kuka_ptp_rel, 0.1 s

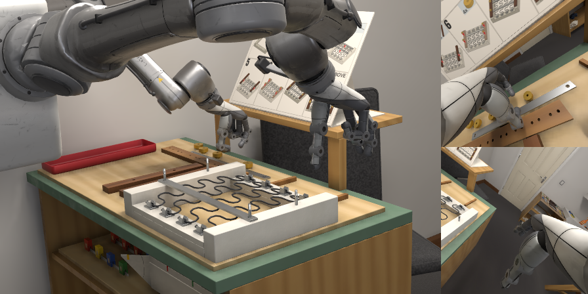R joints 54 103 -60 121 -107 48 -133, 505 -395 235, 0 0 -100, 100 -1 0, 104, tips 9 -10 133, 26 112 135, 7 113 135, -11 43 72. L joints 84 52 -119 92 36 -37 104, 753 255 68, 2 0 -100, -100 -9 -2, 16, tips 16 -28 122, 18 -74 124, 7 -47 80, -11 -43 71. Torso joints 749. Base. Camera -353 -1279 592, 55 79 -26, 81 -58 -5

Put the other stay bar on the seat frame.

R: PTP_REL {A1 0.10, A2 0.07, A3 0.06, A4 0.01, A5 0.19, A6 0.10, A7 -0.11}
L: PTP_REL {A1 0.42, A2 -1.29, A3 0.09, A4 0.02, A5 0.33, A6 -0.62, A7 0.00}
L: GRIP(16.3)
SET_torso({t1 -1.2})
